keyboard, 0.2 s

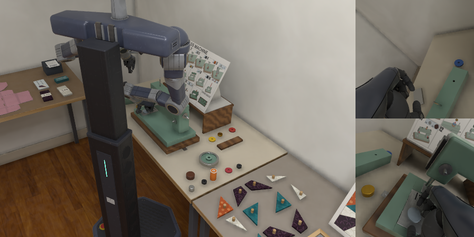R -181 1035 1613, -11 98 18, 84 -1 55, 28, tips 16 17 107, 16 76 108, 6 44 74, -10 40 66, -21 39 59. L -273 887 1835, 0 100 0, -13 0 -99, 12, tips 17 -28 106, 18 -66 108, 6 -44 74, -10 -40 66, -22 -39 59. Base. Camera 1879, 0 56 83, 100 -1 0

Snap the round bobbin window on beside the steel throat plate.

R> a3 r1 s1 z8 index 0 1 -1 L> x1
